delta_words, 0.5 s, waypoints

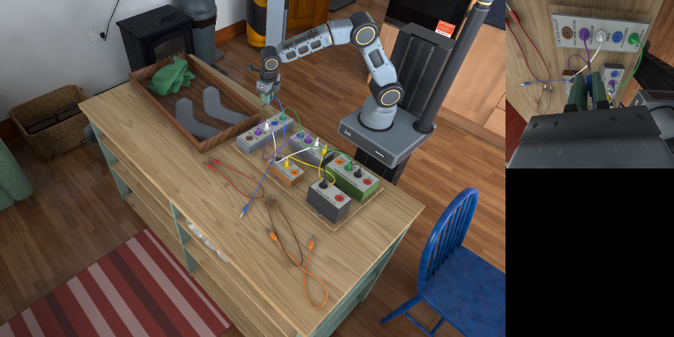R 68 899 1201, -2 100 7, 55 -4 83, 13. Base. Camera 1171, 1 74 67, 100 -1 0

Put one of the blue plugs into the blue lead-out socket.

R right 36 down 136 away 94 tipnear 21 cw 14 tipright 21 close 12 B500500500
